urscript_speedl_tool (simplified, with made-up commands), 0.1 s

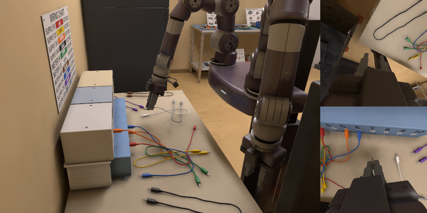R -41 508 1076, -29 95 -12, -41 -1 91, 11. L 266 458 539, 7 98 19, -55 -12 82, 32. Base. Camera 1415, 1 43 90, 100 -1 0

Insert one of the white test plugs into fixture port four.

right: speedl(in_tool([0.115, -0.188, -0.062, -0.15, 0.01, 0.29]), a=5)
right: rq_move(255)
left: speedl(in_tool([0.000, 0.000, 0.000, 0.00, 0.00, 0.00]), a=5)
left: rq_move(169)
set_base([0.000, 0.000, 0.00])
